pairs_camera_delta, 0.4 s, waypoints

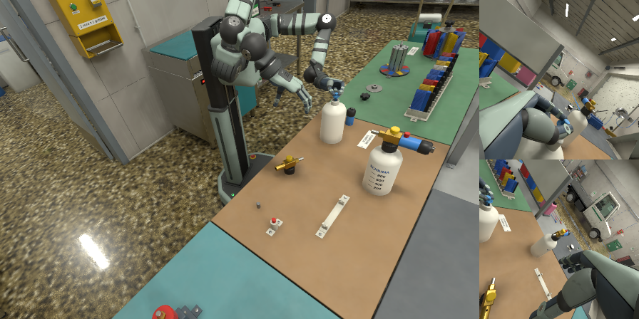R 156 -163 770, 15 71 69, 91 18 -38, 81, tips 13 -10 103, 18 89 104, 3 90 105, -11 90 102. L 371 -252 982, -22 71 -67, -97 -6 25, 2, tips 13 -29 104, 14 -48 105, 5 -38 53, -9 -37 46. Base. Camera 760, -15 -72 -68

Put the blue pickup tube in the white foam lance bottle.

R: position x=+0 y=+0 z=+0 | L: position x=+3 y=+13 z=+12 rotation rx=-0.2 ry=+0.0 rz=+0.0 grip=-2 thumb thumb_x=+1 thumb_y=-12 thumb_z=-4 index index_x=+2 index_y=+12 index_z=-5 middle middle_x=+0 middle_y=+1 middle_z=+0 ring ring_x=+0 ring_y=+0 ring_z=+0 | base forward=+0 left=+0 turn_left=+0.0
